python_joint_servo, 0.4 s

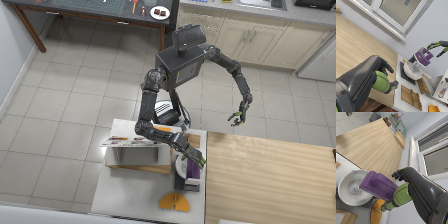R joints 64 42 -26 87 65 -92 -25, 578 -302 1113, 17 -16 -97, 71 70 1, 92, tips 15 -7 124, 21 101 126, 4 100 126, -12 101 122, -28 100 104. L joints 28 47 -33 93 117 -41 10, 502 133 979, -17 -93 -32, -98 19 -1, 15, tips 15 -26 124, 15 -68 125, 6 -43 74, -10 -40 66, -21 -39 59. Torso joints 452. Base. Camera 698 -662 2295, -34 32 -89, 57 82 8
right.servo_j([1.116, 0.741, -0.454, 1.524, 1.133, -1.605, -0.433])
right.gripper.move(0.092)
right.move_thumb(0.015, -0.007, 0.124)
right.move_index(0.021, 0.101, 0.126)
right.move_middle(0.004, 0.100, 0.126)
right.move_ring(-0.012, 0.101, 0.122)
right.move_little(-0.028, 0.100, 0.104)
left.servo_j([0.483, 0.829, -0.583, 1.627, 2.046, -0.721, 0.182])
left.gripper.move(0.015)
left.move_thumb(0.015, -0.026, 0.124)
left.move_index(0.015, -0.068, 0.125)
left.move_middle(0.006, -0.043, 0.074)
left.move_ring(-0.010, -0.040, 0.066)
left.move_little(-0.021, -0.039, 0.059)
torso.move(0.452)
base.move(0.000, 0.000, 0.000)

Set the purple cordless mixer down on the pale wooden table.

right.servo_j([1.061, 0.957, -0.523, 1.502, 1.259, -1.437, -0.323])
right.move_little(-0.028, 0.100, 0.105)
left.servo_j([0.489, 0.824, -0.589, 1.623, 2.041, -0.720, 0.186])
left.move_middle(0.006, -0.044, 0.075)
left.move_little(-0.021, -0.040, 0.059)
base.move(0.000, 0.000, 0.001)
